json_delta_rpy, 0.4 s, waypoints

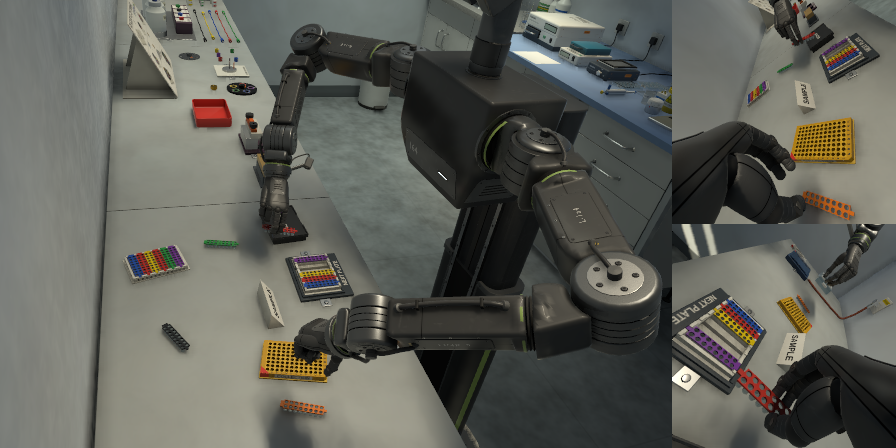R 375 -182 87, 12 -3 -99, 21 98 0, 13, tips 13 27 104, 20 53 105, 5 52 105, -8 35 48, -18 34 43. L 433 259 129, 0 0 -100, -34 94 0, 24, tips 12 -21 104, 20 -57 105, 5 -58 105, -8 -34 56, -18 -33 50. Base. Camera 708 784 810, -37 -74 -56, -92 37 12

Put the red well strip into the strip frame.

{"right": {"position": {"x": -58.8, "y": 87.7, "z": -18.7}, "rotation": {"roll": -0.3, "pitch": -2.4, "yaw": 6.8}, "grip": 0.00, "thumb": {"thumb_x": 0.7, "thumb_y": 13.9, "thumb_z": -4.5}, "index": {"index_x": -0.8, "index_y": -5.9, "index_z": -1.9}, "middle": {"middle_x": 0.4, "middle_y": -6.5, "middle_z": -2.5}, "ring": {"ring_x": -0.1, "ring_y": 0.1, "ring_z": -0.3}, "little": {"little_x": 0.3, "little_y": 0.0, "little_z": 0.0}}, "left": {"position": {"x": 0.3, "y": -0.3, "z": 0.0}, "rotation": {"roll": 0.1, "pitch": -0.1, "yaw": -0.5}, "grip": 0.30, "thumb": {"thumb_x": 0.3, "thumb_y": -0.7, "thumb_z": 0.0}, "index": {"index_x": 0.1, "index_y": -0.6, "index_z": 0.5}, "middle": {"middle_x": 0.0, "middle_y": -0.5, "middle_z": 0.4}, "ring": {"ring_x": 0.0, "ring_y": 0.1, "ring_z": -0.1}, "little": {"little_x": 0.2, "little_y": 0.0, "little_z": 0.1}}, "base": {"forward": -0.2, "left": -0.1, "turn_left": 0.0}}
